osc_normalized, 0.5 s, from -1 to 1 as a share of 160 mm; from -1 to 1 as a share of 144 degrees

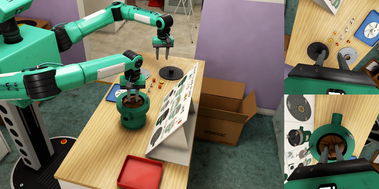R 594 125 153, 0 0 -100, -86 -51 0, 23. L 582 499 181, 0 0 -100, -87 -49 0, 42. Base. Camera 1014 -631 873, -34 70 -63, 90 45 1

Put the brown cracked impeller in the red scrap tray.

[0.007, -0.011, 0.286, 0.000, 0.000, 0.000, 1.00, 0.000, 0.000, 0.000, 0.000, 0.000, 0.000, 0.24, 0.000, 0.000, 0.000]
